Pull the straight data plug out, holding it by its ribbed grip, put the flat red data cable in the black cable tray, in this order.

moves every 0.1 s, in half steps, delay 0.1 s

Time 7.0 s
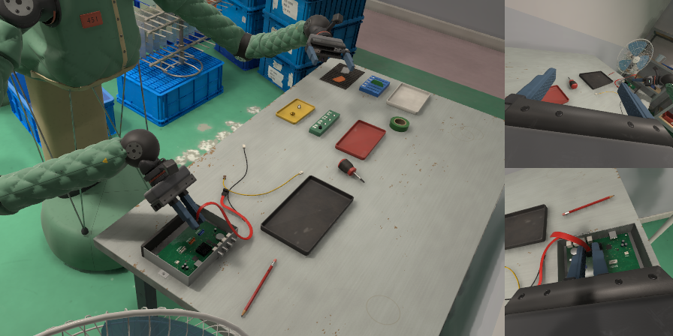C540 R487706440565561455443500418013e334718462 L577672576514507401403482485110e511733721

R524420549502500501500
R515420560e565488492
R504418569502500501500e563488493
R496418576502500501500e560486494
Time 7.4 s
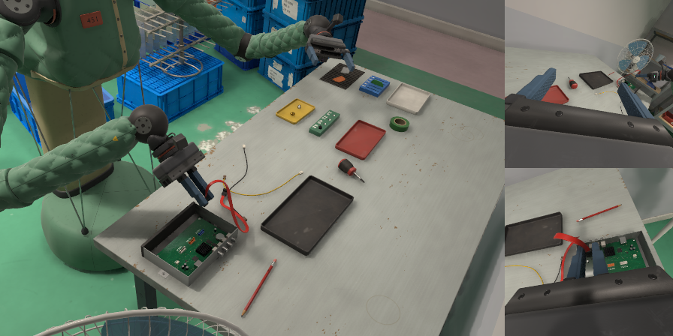C540 R492692449565561455443500418013e345715460 L577672576514507401403482485110e511733721

R491418576500500503500e559482492
R492420577
R493420573502500501500
R496418570
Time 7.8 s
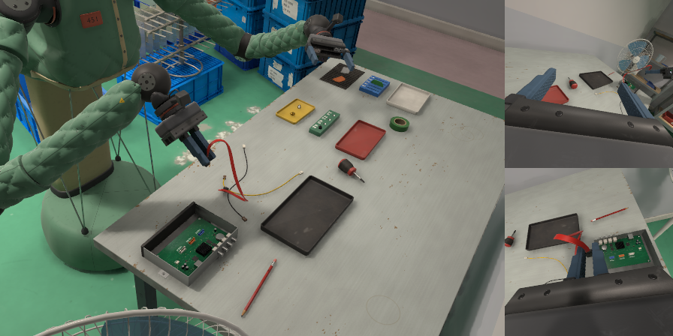C540 R491674467564562455443499418013e360710458 L577672576514507401403482485110e511733721

R501416561502500501500e579470496
R507418553e587466500
R520418538503500503500e587460500
R532416524e574434490
